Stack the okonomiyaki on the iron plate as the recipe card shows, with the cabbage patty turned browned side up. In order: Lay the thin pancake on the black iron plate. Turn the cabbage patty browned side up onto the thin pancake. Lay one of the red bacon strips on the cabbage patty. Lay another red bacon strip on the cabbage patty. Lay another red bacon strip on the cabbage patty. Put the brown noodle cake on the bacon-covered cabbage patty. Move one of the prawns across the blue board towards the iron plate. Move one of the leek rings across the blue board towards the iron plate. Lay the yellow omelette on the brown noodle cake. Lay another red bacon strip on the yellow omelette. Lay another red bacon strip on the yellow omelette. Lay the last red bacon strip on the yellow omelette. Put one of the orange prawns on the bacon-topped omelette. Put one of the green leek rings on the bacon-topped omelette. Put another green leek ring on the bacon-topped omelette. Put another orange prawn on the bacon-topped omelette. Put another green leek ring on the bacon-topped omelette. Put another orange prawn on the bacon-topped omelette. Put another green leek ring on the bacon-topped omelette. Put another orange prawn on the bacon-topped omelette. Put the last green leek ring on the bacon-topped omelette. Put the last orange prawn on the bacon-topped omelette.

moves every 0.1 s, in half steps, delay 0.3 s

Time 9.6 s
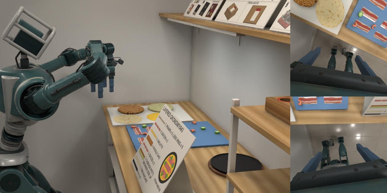C515 R444613672499600500541501409110e454570598 L449625748500600500539500408110e389589790

hold
R500496500 L500496500
R500484500e500484500 L500484500e500484500
R500468500e500468500 L500468500e500468500
R500458500e500458500 L500456500e500458500
R500450500e499456502 L500450500e501454498
R500452500e499456502 L500454500e501456498
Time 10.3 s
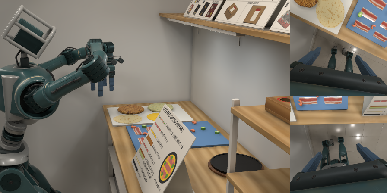C515 R444609672499600500541501409110e454567598 L449621748501600500539500408110e389585790

R500456500e500458500 L500458500e500458500
R500458500e500458500 L500458500e500458500
R500458500e500458500 L500458500e500458500
R500460500e500458500 L500460500e500460500
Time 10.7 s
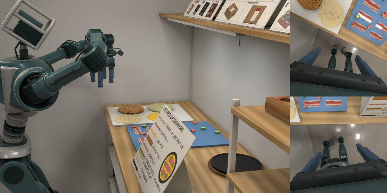C515 R444598672499600500541501409110e453557598 L449610748501600500539500408110e389575789

R500460500e500458500 L500460500e500460500
R500462500e500460500 L500460500e500460500
R500470500e503464499 L500468500e499464502
R500484500e503476499 L500484500e499476502
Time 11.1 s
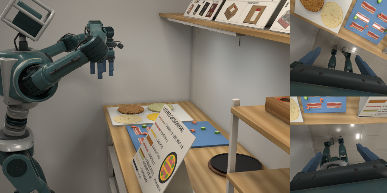C515 R444589672499600500541501409110e453547598 L449601748501600500539500408110e390566789

hold
hold
hold
hold
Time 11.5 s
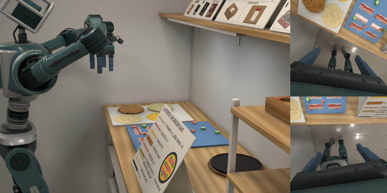C515 R444585672499600500541501409110e454542598 L449597748500600500539500408110e389561790

hold
B501499496
B505496487
B510492475
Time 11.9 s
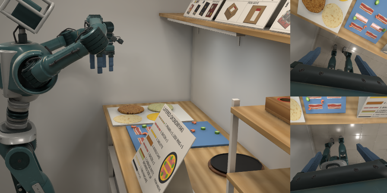C515 R444585672499600500541501409110e454542598 L449597748500600500539500408110e389561790

B515488463
B519484451
B522480442
B524478435
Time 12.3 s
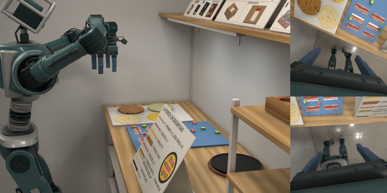C515 R448585665500600500534500406110e453542590 L459596740501600500533500406110e403561786

B526476430
B527475427
B527475425
B526476427
